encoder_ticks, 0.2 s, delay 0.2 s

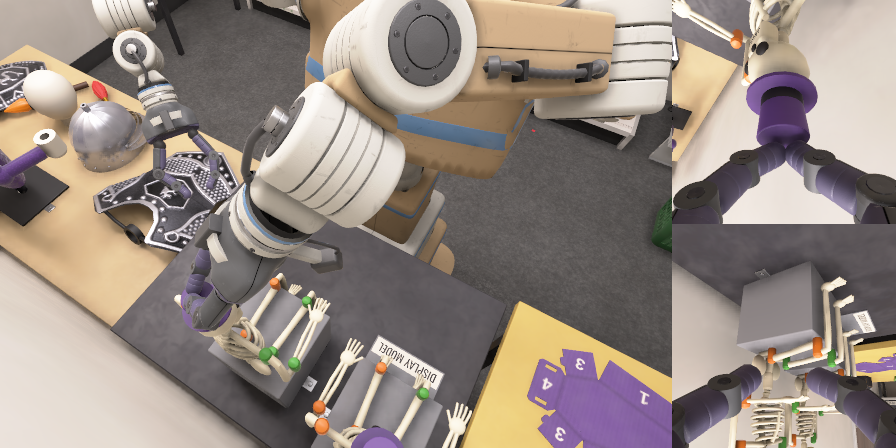R joints 84 81 -84 130 -40 6 -7, 381 -241 251, 41 65 -64, -85 53 0, 28, tips 0 -22 146, 0 22 146. L joints 129 -4 -114 43 -54 45 16, 561 -1 456, 35 -48 -81, 81 59 0, 0, tips 0 9 147, 0 -6 147. Torso joints 523. Base. Camera 610 195 832, -43 -27 -86, -52 85 0
3003,2973,1090,3531,1592,2113,1969,28,0,-22,146,0,22,146,3511,2003,748,2543,1434,2556,2226,0,0,9,147,0,-6,147,523,0,0,2048

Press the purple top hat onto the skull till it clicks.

3003,2971,1090,3527,1591,2115,1968,28,0,-23,146,0,22,146,3491,2022,772,2582,1434,2511,2229,0,0,-27,122,0,41,106,522,0,0,2048
